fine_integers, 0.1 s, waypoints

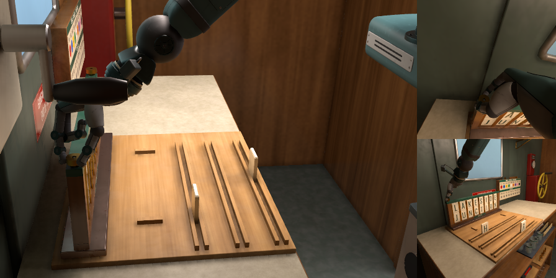R -68 763 207, -41 17 -90, 40 92 0, 10, tips 21 29 124, 16 63 126, 6 45 63. Base. Camera -823 660 597, 89 -14 -43, -14 -99 3
-6844,76302,20658,-5468,-26330,-1256,1019,2068,2883,12397,1575,6317,12584,637,4487,6308,0,0,0

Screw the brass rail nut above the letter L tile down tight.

-6605,76275,20679,-5401,-26436,-1260,2265,1484,1966,12401,1533,7219,12468,636,4487,6824,0,0,0
